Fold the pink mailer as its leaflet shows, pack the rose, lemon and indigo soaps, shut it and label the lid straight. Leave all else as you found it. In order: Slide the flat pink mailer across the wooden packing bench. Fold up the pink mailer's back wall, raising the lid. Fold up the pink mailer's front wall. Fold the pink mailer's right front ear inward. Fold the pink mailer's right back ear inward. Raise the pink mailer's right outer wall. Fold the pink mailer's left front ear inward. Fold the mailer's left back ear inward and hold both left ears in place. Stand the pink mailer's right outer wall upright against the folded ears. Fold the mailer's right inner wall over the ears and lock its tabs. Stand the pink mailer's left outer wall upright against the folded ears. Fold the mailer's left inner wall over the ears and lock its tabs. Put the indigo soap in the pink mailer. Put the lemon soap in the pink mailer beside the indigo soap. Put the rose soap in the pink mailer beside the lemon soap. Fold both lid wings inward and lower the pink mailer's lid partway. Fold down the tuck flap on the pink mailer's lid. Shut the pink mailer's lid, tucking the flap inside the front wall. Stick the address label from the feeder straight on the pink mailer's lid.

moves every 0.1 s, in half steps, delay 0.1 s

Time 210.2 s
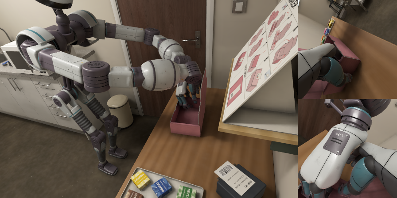C535 R543667479508600496541500591076t523510654i530606655m506606655e427585427 L531677475540590483552493585013t523452652i529414653m505422653e486608607

R496484491t498502500i500502500 Lt496517500i500488502m500492501
R497446489 Lt497519500i501486501
R494416483t500499500e487450474 L498500499t500512501i501488501
R480420456500496500500t500497500e475452460 L497494498i501491500
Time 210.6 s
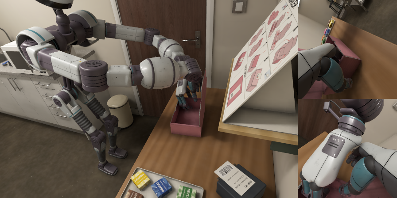C535 R543660478509600497541499591077t521511654i530608655m506608655e426583425 L531677475540590483552493585039t519469652i529404655m505415654e486608607

R467448422500496500500e460470449 L498490496t502500501m500499500
R460474402502496501500e452490444 Li500501500
R456484398e447496444 L500484496i500506500
R450492399502502501500e439498439 L498454499i500507500
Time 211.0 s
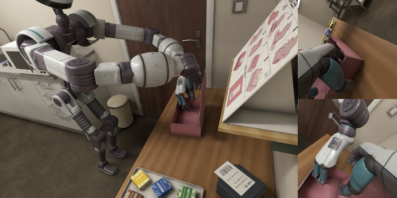C535 R536649462510599497538499592079t521509654i530608655m506608655e419576415 L530675474540590483552493585044t521470653i530399655m505414654e486607607

R447482404501510498500t501499500e428488432 L501410503i500506500
R438478408502520497500e415480427 L498396515499496502500i500504500
R432480411502526497500e406478426 L491412534498490508500i500504500
R431478413502530497500e400476430 L493434563495482513500i500503500
